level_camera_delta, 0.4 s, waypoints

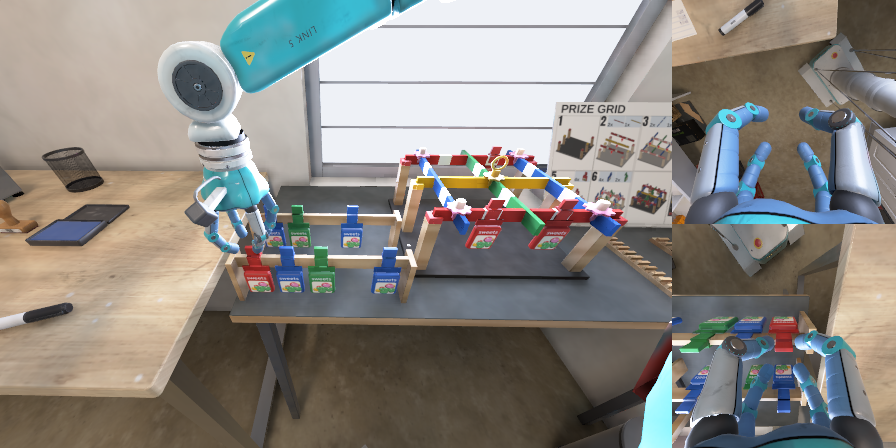R -136 251 283, -1 100 -1, -70 0 72, 34, tips 0 -23 123, 25 0 123, 0 24 123, -26 0 123. L -393 58 10, 0 100 0, 82 0 58, 48, tips 0 31 123, 31 0 123, 0 -31 123, -31 0 123. Base. Head -32 38. Camera 1140, 0 62 79, 100 0 0

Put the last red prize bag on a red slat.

R500517499500500500485t500508500i494500500m500492500r506500500 L500500500500500500499t500500500i500500501m500500500r500500500
